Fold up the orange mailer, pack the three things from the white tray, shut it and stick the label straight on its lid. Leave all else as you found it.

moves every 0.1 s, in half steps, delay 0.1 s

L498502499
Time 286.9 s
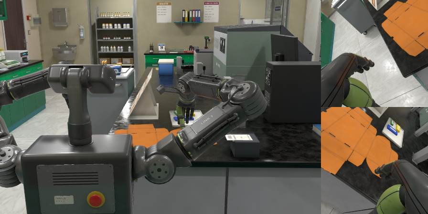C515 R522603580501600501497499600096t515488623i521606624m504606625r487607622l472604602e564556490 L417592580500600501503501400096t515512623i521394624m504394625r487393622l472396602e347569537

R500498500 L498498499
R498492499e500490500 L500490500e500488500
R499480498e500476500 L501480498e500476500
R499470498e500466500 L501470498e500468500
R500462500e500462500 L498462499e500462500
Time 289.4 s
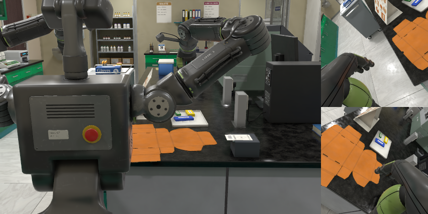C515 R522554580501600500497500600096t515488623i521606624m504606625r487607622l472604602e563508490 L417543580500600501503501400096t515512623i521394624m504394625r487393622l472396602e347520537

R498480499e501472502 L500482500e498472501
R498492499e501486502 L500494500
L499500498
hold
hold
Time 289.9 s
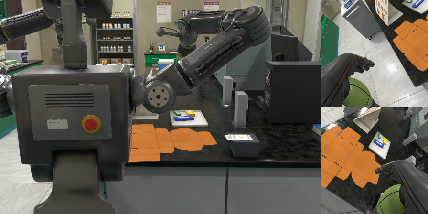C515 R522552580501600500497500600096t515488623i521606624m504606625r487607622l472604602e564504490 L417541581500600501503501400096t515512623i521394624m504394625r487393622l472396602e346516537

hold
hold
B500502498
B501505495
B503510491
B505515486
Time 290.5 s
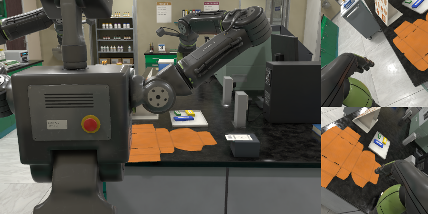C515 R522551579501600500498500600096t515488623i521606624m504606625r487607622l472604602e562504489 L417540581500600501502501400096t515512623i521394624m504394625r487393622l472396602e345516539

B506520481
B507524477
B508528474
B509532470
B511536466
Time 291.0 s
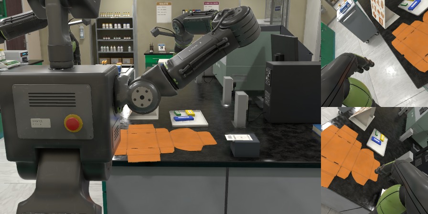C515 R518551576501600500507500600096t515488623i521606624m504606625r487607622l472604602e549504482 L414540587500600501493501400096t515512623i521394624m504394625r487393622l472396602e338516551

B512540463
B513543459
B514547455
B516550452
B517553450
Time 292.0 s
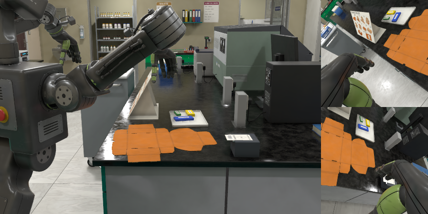C515 R498551566501600500542500591096t515488623i521606624m504606625r487607622l472604602e492504467 L404540613500600501458501409096t515512623i521394624m504394625r487393622l472396602e321516609

B522565437
B522567436
B522568435
B522568435
B523568435
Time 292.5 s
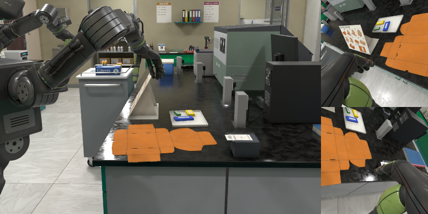C515 R484551564501600500563499578096t515488623i521606624m504606625r487607622l472604602e454504469 L404540632501600500437501422096t515512623i521394624m504394625r487393622l472396602e323516649

B523569434
B523569434
B522567436
B522566437
B521565438
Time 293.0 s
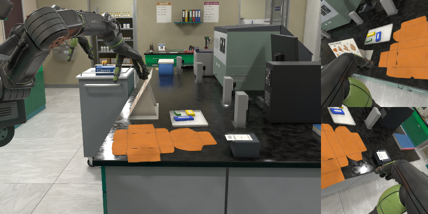C515 R469551565501600500580499560096t515488623i521606624m504606625r487607622l472604602e417504481 L409540651501600500420501440096t515512623i521394624m504394625r487393622l472396602e334516687

B520564439
B520562441
B520560442
B519558445
B517555448
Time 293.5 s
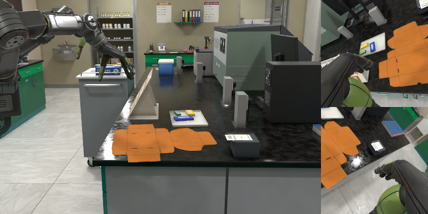C515 R456551569501600499592499540096t515488623i521606624m504606625r487607622l472604602e387504499 L417540667501600500408501460096t515512623i521394624m504394625r487393622l472396602e352516718

B516552451
B515549454
B514546456
B513542459
B512538464
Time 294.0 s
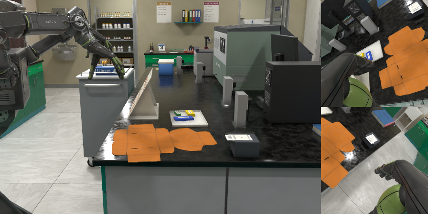C515 R447551575501600499597500523096t515488623i521606624m504606625r487607622l472604602e366504517 L426540678501600500403501477096t515512623i521394624m504394625r487393622l472396602e370516739

B510535468
B509531471
B508527474
B506522479
B505517484
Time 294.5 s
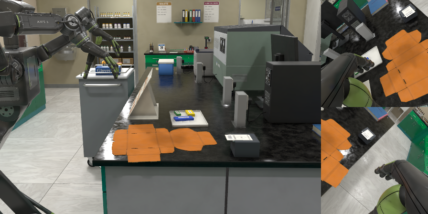C515 R442551579501600499599500512096t515488623i521606624m504606625r487607622l472604602e356504530 L432540684501600500401501488096t515512623i521394624m504394625r487393622l472396602e383516750

B504513488
B502509491
B501504496
hold
hold
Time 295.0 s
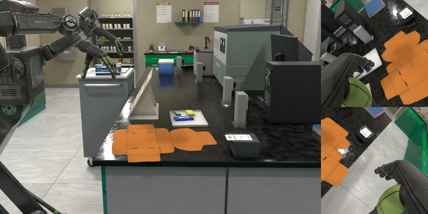C515 R440551580501600499600500509096t515488623i521606624m504606625r487607622l472604602e353504533 L434540686501600500400501491096t515512623i521394624m504394625r487393622l472396602e387516753

hold
hold
hold
hold
L501502498498502499500
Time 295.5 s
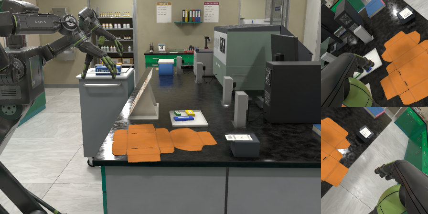C515 R440551580500600499600500509096t515488623i521606624m504606625r487607622l472604602e353504533 L434540685501600500400501491096t515512623i521394624m504394625r487393622l472396602e387516753

L508506494496506501500
L516510488494512500500
L525514484490518499500e516534502
L534516480486524498500e520546503
L541520480485526496500e520552503
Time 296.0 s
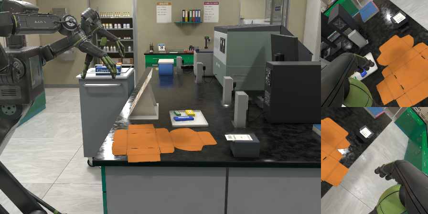C515 R440551580501600499600500509096t515488623i521606624m504606625r487607622l472604602e353504533 L439543682500600494400500503096t515512623i521394624m504394625r487393622l472396602e390523753

L549524480483528493500e520560503
L557528482480528490500e517570507
L563530488478528488500e515576504
L569534498478526482500e508586508
L573542507479522478500e504590507
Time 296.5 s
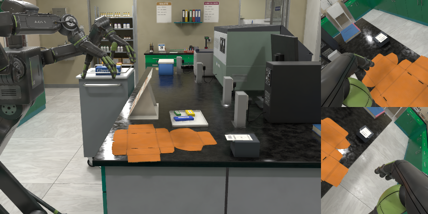C515 R440551580501600499600500509096t515488623i521606624m504606625r487607622l472604602e353504533 L455549676504597476405511528096t515512623i521394624m504394625r487393622l472396602e394542754

L577550521482516475500e496590507
L578558533484510473500e490590506
L575568547489506472500e484592504
L570574558491500471500e479590503
L563582566496496470500e472586503
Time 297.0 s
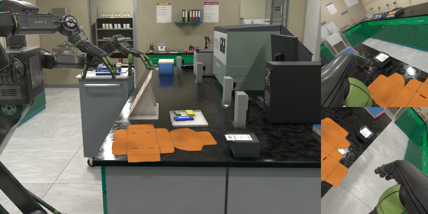C515 R440551580500600499600500509096t515488623i521606624m504606625r487607622l472604602e353504533 L477565684523589462415537536096t515512623i521394624m504394625r487393622l472396602e391567755

L555586575501492471500e468578502
L544588578507488475500e467570501
L533586577510488480500e467558501
L522582572511488482500e467552500
L514574566510488484500e469544500
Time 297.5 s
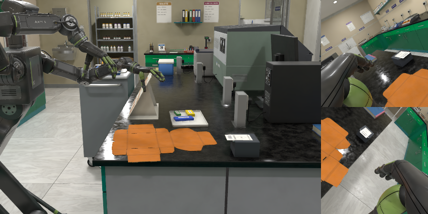C515 R440551580500600499600500509096t515488623i521606624m504606625r487607622l472604602e353504533 L491588705546583468422555531096t515512623i521394624m504394625r487393622l472396602e383585756

L508562554509490488500e473536499
L503548544508492492500e482526499
L501532529505494495500
L500518516
hold
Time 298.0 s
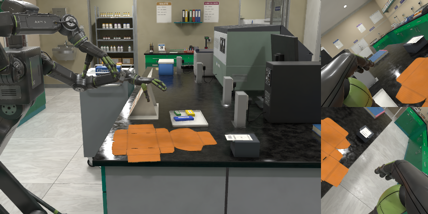C515 R440551580500600499600500509096t515488623i521606624m504606625r487607622l472604602e353504533 L494601718555581478425559529096t515512623i521394624m504394625r487393622l472396602e378591756

hold
hold
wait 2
L496498499
hold
hold
